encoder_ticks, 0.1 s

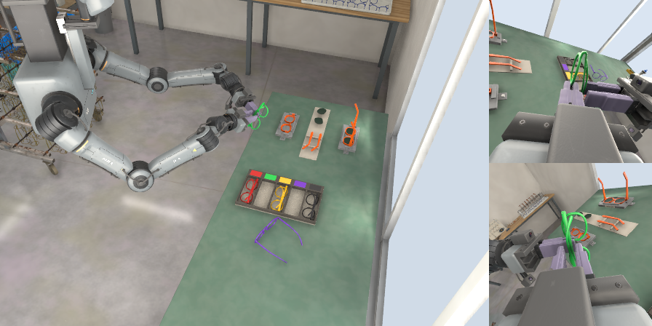R joints 38 7 -19 81 -37 -31 50, 726 -10 208, 74 60 -30, 52 -79 -31, 22. L joints 54 2 -4 46 -62 -18 31, 753 14 196, 49 -82 -30, -76 -57 32, 4. Torso joints 371. Base. Camera 507 -1380 1262, 10 71 -69, 99 -12 2
2478,2126,1837,2971,1623,1696,2612,22,2660,2075,2001,2577,1345,1840,2405,4,371,0,0,2048

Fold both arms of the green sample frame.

2501,2131,1833,2928,1599,1743,2584,7,2661,2075,2001,2576,1345,1840,2404,0,371,0,0,2048
